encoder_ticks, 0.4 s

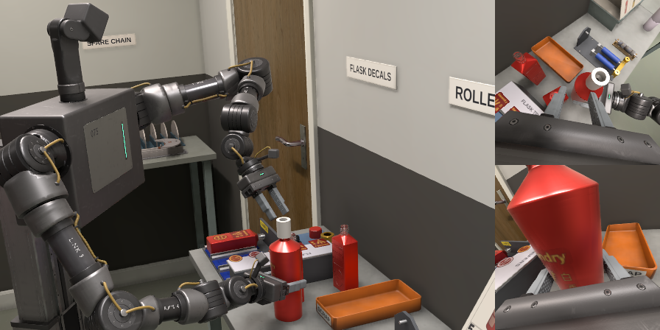R joints 30 13 -63 80 -7 -3 -148, 549 105 977, 49 85 -20, 87 -50 0, 77. L joints 103 35 -113 131 -54 -37 -27, 516 149 1147, 56 -27 -78, -43 -90 1, 42. Torso joints 912. Base. Camera 910 -1372 1738, -28 92 -28, 96 27 -7
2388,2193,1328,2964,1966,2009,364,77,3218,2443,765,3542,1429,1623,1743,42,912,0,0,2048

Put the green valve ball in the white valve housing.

2388,2195,1328,2967,1965,2007,365,70,3212,2570,717,3548,1422,1597,1756,33,911,0,0,2048
